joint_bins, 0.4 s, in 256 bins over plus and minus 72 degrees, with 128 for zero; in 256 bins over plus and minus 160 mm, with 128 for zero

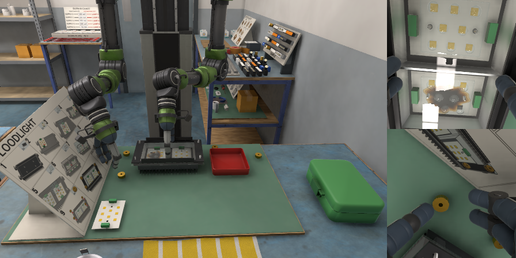R joints 0 1 103 28 -75 135, 515 -169 845, 0 0 -100, -71 -71 0, 35, tips 0 -27 145, 12 25 147, -12 26 146. L joints -36 -5 109 -24 -70 -143, 432 20 842, 1 0 -100, 100 0 1, 98, tips 0 56 148, 12 -59 148, -12 -59 148. Torso joints 658. Base. Camera 1183 70 1347, -87 4 -50, 5 100 1

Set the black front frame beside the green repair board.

128 128 128 128 128 128 71 128 128 128 128 128 128 128 128 128 128 128 131 128 125 126 255 128 128 128 128 124 126 128 124 126 128 128 128 128
